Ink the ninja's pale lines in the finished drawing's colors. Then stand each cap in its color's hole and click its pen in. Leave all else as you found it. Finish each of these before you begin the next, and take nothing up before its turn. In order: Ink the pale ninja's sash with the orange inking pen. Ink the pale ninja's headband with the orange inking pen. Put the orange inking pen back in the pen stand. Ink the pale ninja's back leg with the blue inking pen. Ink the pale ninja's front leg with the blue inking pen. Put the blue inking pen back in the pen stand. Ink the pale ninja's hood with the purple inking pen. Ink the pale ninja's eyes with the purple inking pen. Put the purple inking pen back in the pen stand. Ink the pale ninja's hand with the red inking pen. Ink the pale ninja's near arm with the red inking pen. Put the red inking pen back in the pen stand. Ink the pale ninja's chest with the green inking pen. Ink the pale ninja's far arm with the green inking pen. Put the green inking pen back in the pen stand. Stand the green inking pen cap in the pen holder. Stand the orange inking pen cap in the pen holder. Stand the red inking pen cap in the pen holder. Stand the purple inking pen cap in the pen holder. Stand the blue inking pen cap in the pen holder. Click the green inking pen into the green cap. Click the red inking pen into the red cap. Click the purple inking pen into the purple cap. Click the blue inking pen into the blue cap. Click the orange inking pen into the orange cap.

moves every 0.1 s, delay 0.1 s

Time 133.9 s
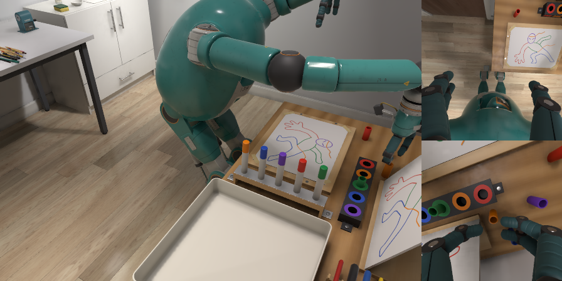C537 R615636410500600500572500569027t500477629i512521631m488522631e541580421 L586573504500600500449500414126t500575645i512426647m488426647e620550561

hold
hold
hold
R500505500
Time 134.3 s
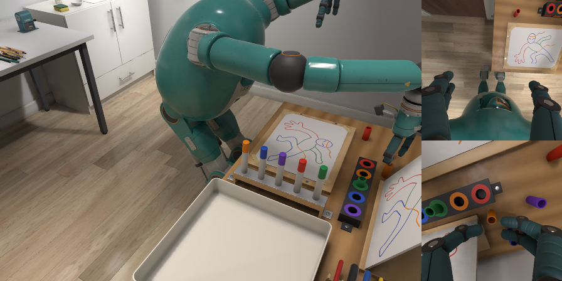C537 R616636411500600500572500569027t500477629i512521631m488522631e542580422 L586573504500600500449500414126t500575645i512426647m488426647e620550561

R500511500
R500517500
R501519501t500506500i500496500m500496500
R501517501t500507500i500495500m500495500
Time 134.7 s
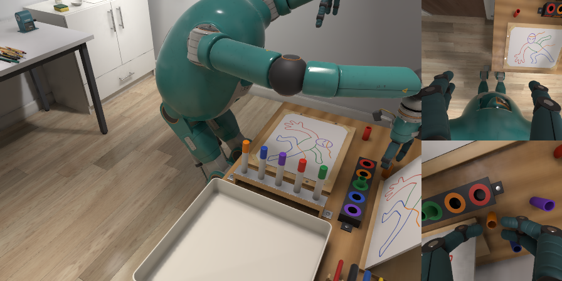C537 R616642411500600500572500569027t500478629i512521631m488522631e542583421 L586573504500600500449500414126t500575645i512426647m488426647e620550561

R500512501i500495500
R500506500i500495500m500495500
Rt500502500i500495500m500495500
R500500500i500495500m500495500
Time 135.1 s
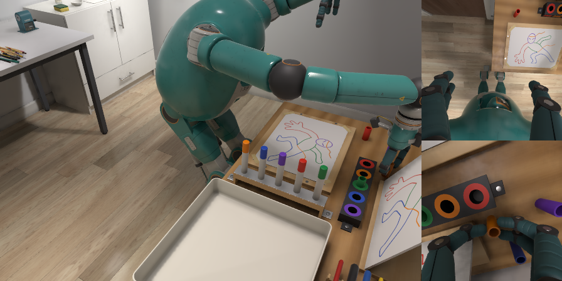C537 R616646411500600500572500569015t500484629i512516631m488516631e542586421 L586573504500600500449500414126t500575645i512426647m488426647e620550561

Rt500503500i500495500m500495500
Rt500499500i500499500m500499500
Rt500501499i500499499m500499499
Rt500503497i500498498m500498498
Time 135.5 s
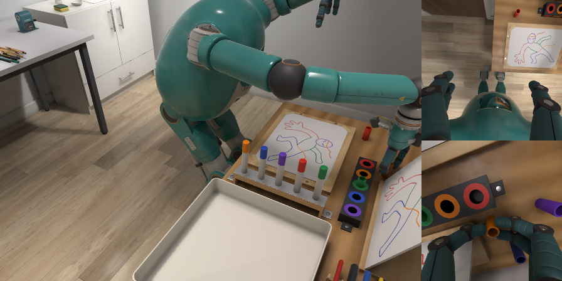C537 R616646411500600500572500569012t500484630i512513631m488513631e542586421 L586573504500600500449500414126t500575645i512426647m488426647e620550561

Rt500505497i500497498m500497498
Ri500497498
Rt500505498i500496498m500496498
hold
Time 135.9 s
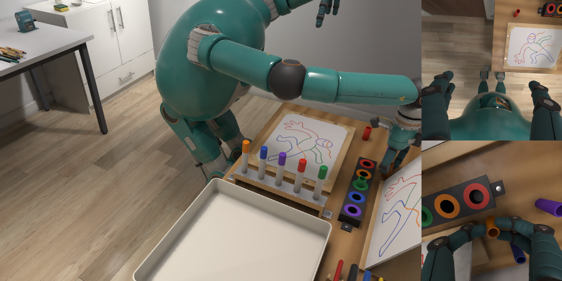C537 R616646411500600500572500569011t500485629i512512631m488513630e542586421 L586573504500600500449500414126t500575645i512426647m488426647e620550561

R500495500
R500489500
R500478500
R498472499500501500500
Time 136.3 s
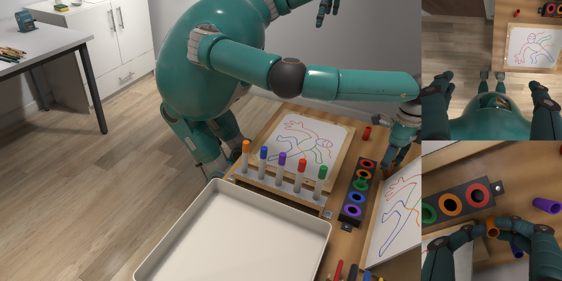C537 R616644411500600500572500569010t500485629i512512630m488513630e542585421 L586573504500600500449500414126t500575645i512426647m488426647e620550561

R492476498500506499500
R485486496501512499500
R481492494502516498500e475492485
R479496494502518497500e473492484
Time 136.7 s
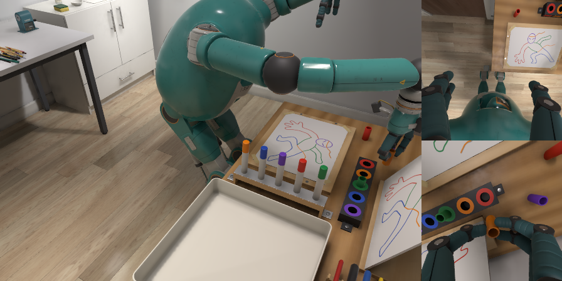C537 R613634410501600500578499562010t500485629i512512630m488513630e538580419 L586573504500600500449500414126t500575645i512426647m488426647e620550561

R479497494502518497500
R479498494502517497500
R480499494502516498500
R484498495502513498500
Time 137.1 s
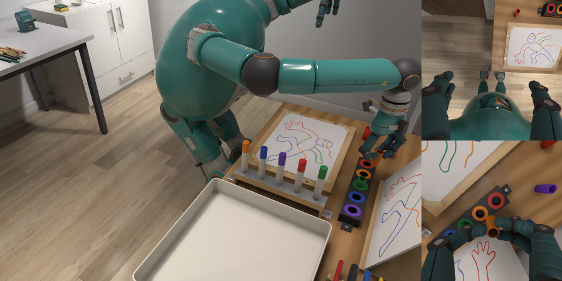C537 R602633407507600502593493536010t500485629i512512630m488513630e525578412 L586574504500600500449500414126t500575645i512426647m488426647e620550561

R489500497501509499500
R493502498501506499500
R497504499
R499505499500501500500
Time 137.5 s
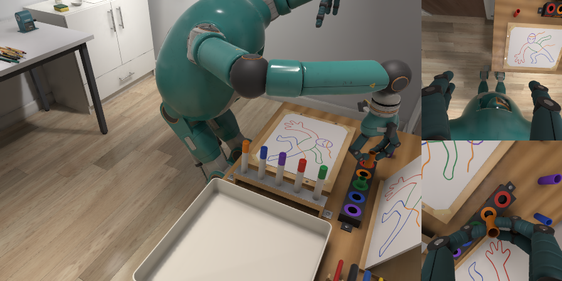C537 R598633406510600502597490524010t500485629i512512630m488513630e518577410 L586573504500600500449500414126t500575645i512426647m488426647e620550561

R500504500
R500502500
R500501500
hold
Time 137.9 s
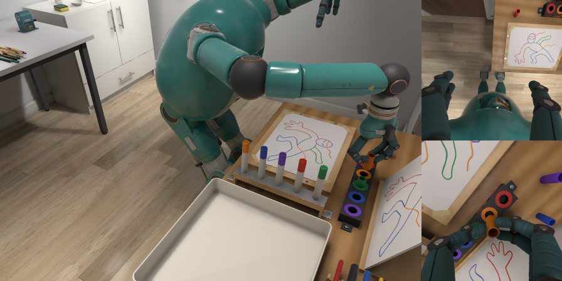C537 R598635406509600502597490524010t500485629i512512630m488513630e518578409 L586573504500600500449500414126t500575645i512426647m488426647e620550561

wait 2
R500505500
R499510500499500500500
R499513500
R499513500
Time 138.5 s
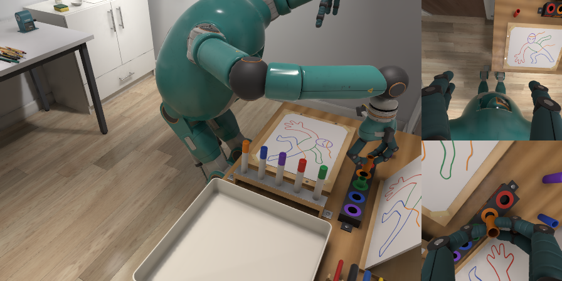C537 R598636406509600502597491524010t500485629i512512630m488513630e518579409 L586573504500600500449500414126t500575645i512426647m488426647e620550561

R500513501
R500513501
R500512500
R500510499
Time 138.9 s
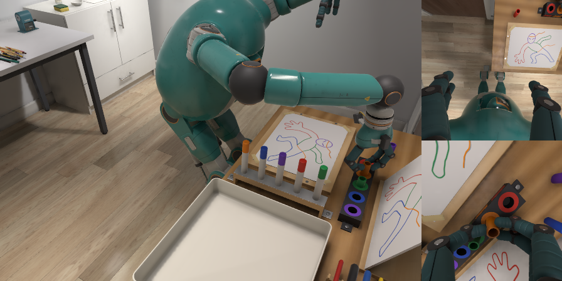C537 R598642406509600501597491524010t500485629i512512630m488513630e518581409 L586573504500600500449500414126t500575645i512426647m488426647e620550561

R500506500
R500502500
hold
hold
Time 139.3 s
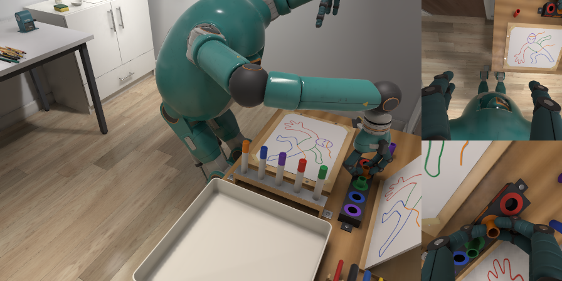C537 R598646406509600501597491524010t500485629i512512630m488513630e518582409 L586573504500600500449500414126t500575645i512426647m488426647e620550561

Rt500503499i500497499
Rt500501500i500499500m500499500
Rt500499500i500501500m500501500
Rt500498500i500502500m500502500
Rt500496500i500504500m500504500
Rt500495500i500505500m500505500
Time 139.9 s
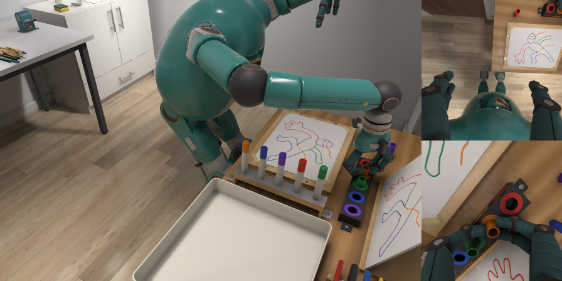C537 R598646406509600501597491524012t500484629i512513631m488514631e518582409 L586573504500600500449500414126t500575645i512426647m488426647e620550561

Rt500494500i500507500m500507500
Rt500496500i500506500m500505500
hold
hold
